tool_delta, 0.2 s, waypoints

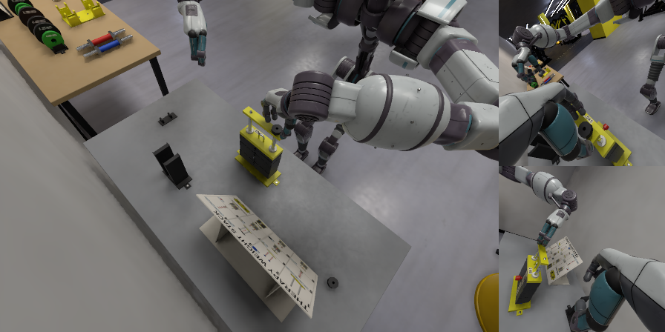R -142 492 676, 3 95 -31, 12 -31 -94, 27, tips 24 26 134, 25 91 135, 9 55 93. L 105 548 463, 0 100 0, 42 0 -91, 56, tips 21 -20 153, 33 -96 154, 9 -96 155. Base. Camera 881, 3 87 50, 100 -3 0

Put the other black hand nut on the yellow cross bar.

R500500500500500500501t500500500i500500500m500500500 L500506474500500500495t501494500i500503500m500503499 B500500500
